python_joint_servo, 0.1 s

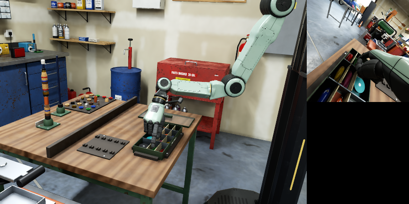R joints -12 15 79 38 -79 -71, 557 237 34, 1 5 -100, 17 98 5, 0, tips 42 93 113, 37 130 146, 7 48 77, -14 45 71. Torso joints 703. Base. Camera 396 1270 562, 16 -93 -32, -98 -19 5
arm.servo_j([-0.208, 0.260, 1.370, 0.655, -1.375, -1.238])
arm.gripper.move(0.000)
arm.move_thumb(0.042, 0.093, 0.113)
arm.move_index(0.037, 0.130, 0.146)
arm.move_middle(0.007, 0.048, 0.077)
arm.move_ring(-0.014, 0.045, 0.071)
torso.move(0.703)
base.move(0.000, 0.000, 0.000)

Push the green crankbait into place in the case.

arm.servo_j([-0.173, 0.234, 1.473, 0.644, -1.452, -1.203])
arm.move_index(0.037, 0.132, 0.145)
